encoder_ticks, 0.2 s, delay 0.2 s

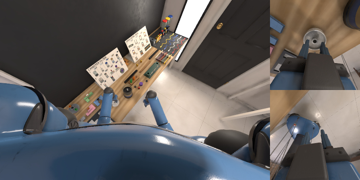R joints -24 -3 97 0 -94 -9, 385 -80 102, 0 0 -100, 54 -84 0, 40. L joints 9 -5 92 0 -86 -9, 394 265 59, 0 0 -100, 0 -100 0, 40. Torso joints 791. Base. Camera 93 8 947, 46 6 -89, 13 -99 0
1775,2008,3156,2048,979,1945,40,2151,1987,3091,2051,1067,1946,40,791,0,0,2048

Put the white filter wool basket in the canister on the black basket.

1775,2008,3157,2048,979,1945,40,2151,1998,3018,2051,1127,1946,40,791,0,0,2048
